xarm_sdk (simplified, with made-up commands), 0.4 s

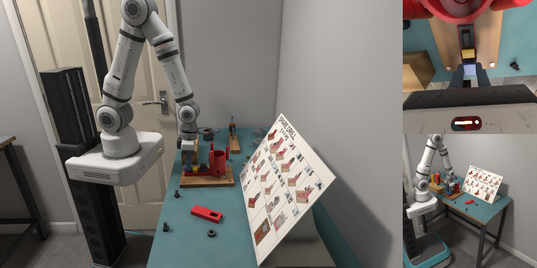R 351 10 63, -8 -2 -100, 25 -97 0, 25. Camera 667 -790 564, -28 88 -39, 96 28 -5
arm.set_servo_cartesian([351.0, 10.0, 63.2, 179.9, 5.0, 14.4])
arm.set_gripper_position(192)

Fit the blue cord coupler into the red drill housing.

arm.set_servo_cartesian([351.3, 10.8, 52.6, 179.9, 5.1, 14.5])
arm.set_gripper_position(124)
